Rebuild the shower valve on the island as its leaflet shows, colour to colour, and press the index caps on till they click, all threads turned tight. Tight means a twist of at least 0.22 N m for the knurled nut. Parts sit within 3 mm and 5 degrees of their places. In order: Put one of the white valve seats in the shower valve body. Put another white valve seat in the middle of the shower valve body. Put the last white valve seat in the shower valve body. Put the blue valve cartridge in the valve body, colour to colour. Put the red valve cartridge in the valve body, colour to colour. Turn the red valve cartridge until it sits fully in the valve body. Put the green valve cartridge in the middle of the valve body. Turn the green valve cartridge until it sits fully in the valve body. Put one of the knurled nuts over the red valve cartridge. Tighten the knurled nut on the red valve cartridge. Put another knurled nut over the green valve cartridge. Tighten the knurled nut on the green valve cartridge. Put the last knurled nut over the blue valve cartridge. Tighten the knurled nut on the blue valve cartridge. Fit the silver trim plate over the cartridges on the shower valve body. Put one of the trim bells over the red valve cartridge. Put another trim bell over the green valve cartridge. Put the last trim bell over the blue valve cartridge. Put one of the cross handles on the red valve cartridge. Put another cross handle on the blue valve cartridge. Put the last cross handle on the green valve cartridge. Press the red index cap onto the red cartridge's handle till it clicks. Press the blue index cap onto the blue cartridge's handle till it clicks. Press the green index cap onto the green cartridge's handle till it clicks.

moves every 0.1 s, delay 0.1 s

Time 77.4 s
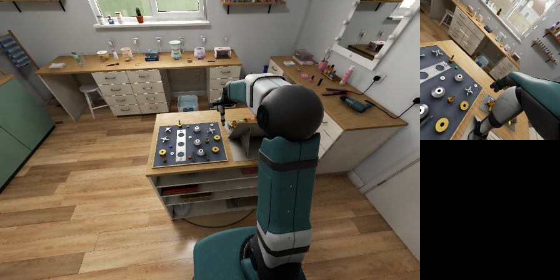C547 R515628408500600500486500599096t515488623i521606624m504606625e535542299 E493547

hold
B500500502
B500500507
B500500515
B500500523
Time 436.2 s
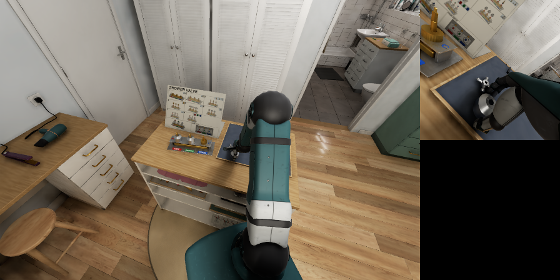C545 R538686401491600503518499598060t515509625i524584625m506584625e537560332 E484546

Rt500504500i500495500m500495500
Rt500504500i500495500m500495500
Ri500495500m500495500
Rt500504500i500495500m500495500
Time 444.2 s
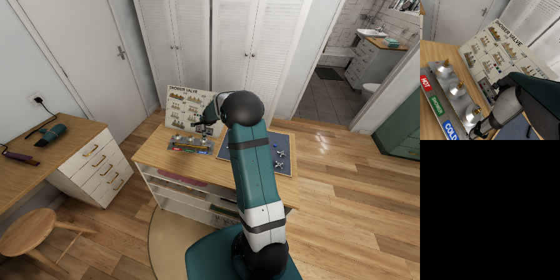C545 R489658420493600500484499599070t515490623i517604624m506544581e518557328 E484546

Rm500499494
hold
hold
Ri500501500
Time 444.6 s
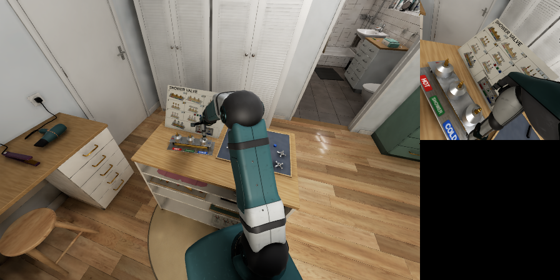C545 R489658420493600500484499599072t515488623i515605624m506543575e518557328 E484546

R502501501t500513502i500492502
R510502498500501500500t500517502i500489502
R518504495500503500500t500515501i500485501
R526505493500504499500t500511500i500488500
R532505491500505499500t500510500i500490500
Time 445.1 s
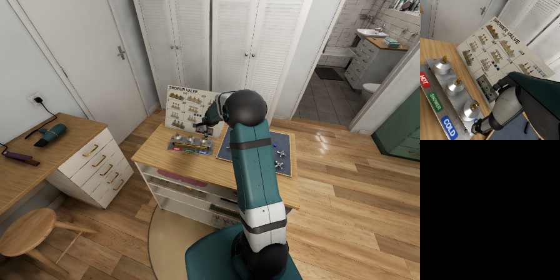C545 R495659418493600501486498599048t515504625i515591626m506543575e521555326 E484546

R537506489500506499500t500513500i500489500
R541507488500506499500t500512500i500489500
R543507487499507498500t500510500i500489500
R543507487499507498500t500498500i500499500
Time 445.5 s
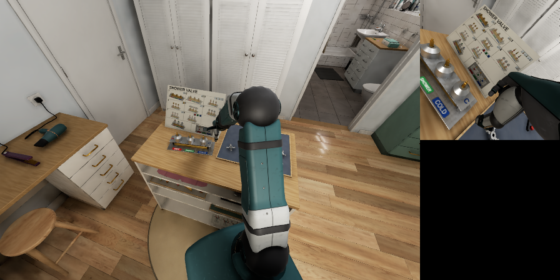C545 R513661412494600502495498600028t515518625i515578626m506543575e528551323 E484546

R544507486499508498500t500503499i500494499m500500498
R543507486500508499500t500503500i500495500m501500500
R543507486500508498500
R543507487499509498500t500499500i500499500m500500501
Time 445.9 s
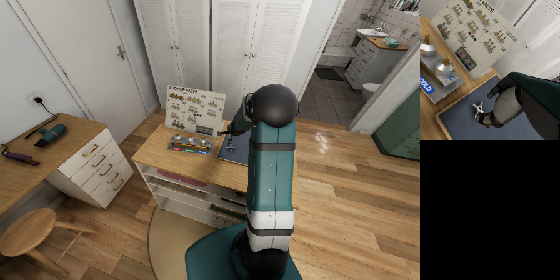C545 R532664405496600502507498600022t515521624i515572625m506543574e535549320 E484546

R543507487499509499500t500505499i500494499m500500499
R542507487499509498500t500502500i500499500m500501500
R541507487499509498500
R541507487500509498500
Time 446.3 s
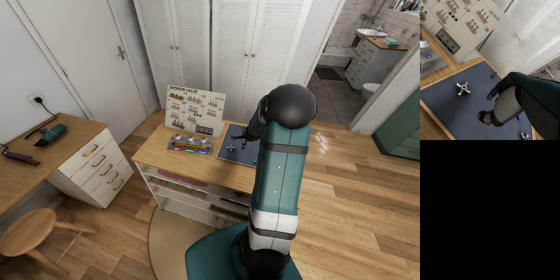C545 R553666399497600501520499598017t515524624i515569625m507543574e542548318 E484546

R541508487499510498500
R541507487499510498500
R540507488499510498500
R539507488499510498500
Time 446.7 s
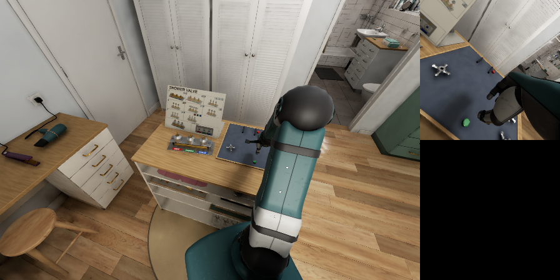C545 R575669391499600501535499594018t515524625i515570626m507544574e550549317 E484546

R538507488499509498500
R536507489499509498500
R532506492499508498500
R527505494499507498500
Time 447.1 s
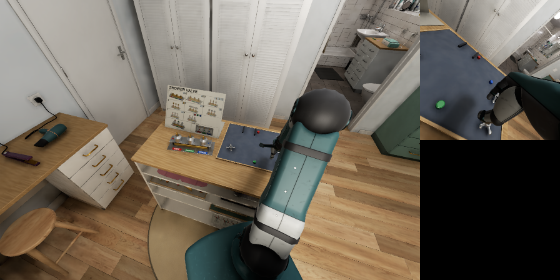C545 R593671385500600501546499589018t515524625i515570626m507544574e557550315 E484546

R521504496499506499500
R514504498499505499500
R504503501
hold
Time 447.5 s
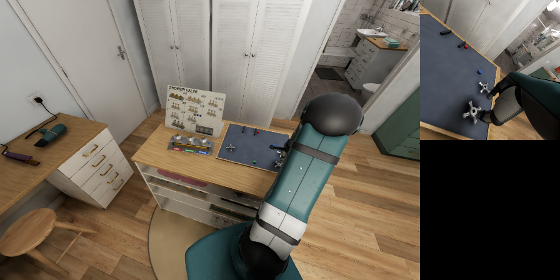C545 R602672382500600500552500585018t515524625i515570626m507544574e561551315 E484546

hold
hold
hold
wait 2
R489509508498496497500
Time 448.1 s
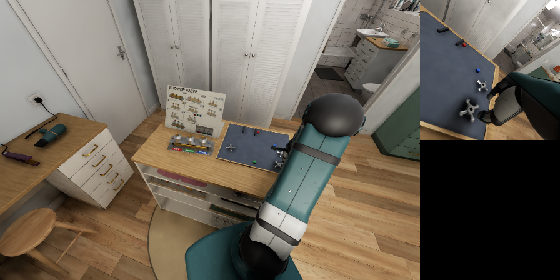C545 R603673381501600500551500586018t515524625i515570626m507544574e561551315 E484546

R486517509497491494500
R485526510496489493500
R485530509496490493500
R488527508498494495500
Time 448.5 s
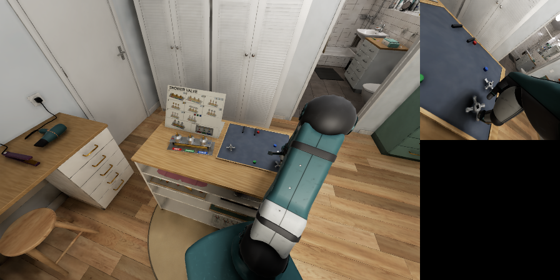C545 R600683382510599496537500593018t515524625i515570626m507544574e563556321 E484546

R490520507
R491512507
hold
hold
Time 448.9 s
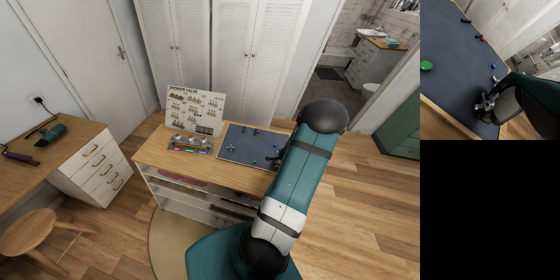C545 R600687382511599496536499593018t515524625i515570626m507544574e565560324 E484546

hold
Rt500506500i500494500
hold
Rt500506500i500494500
Rt500499500i500494500
Rt500503499i500496499
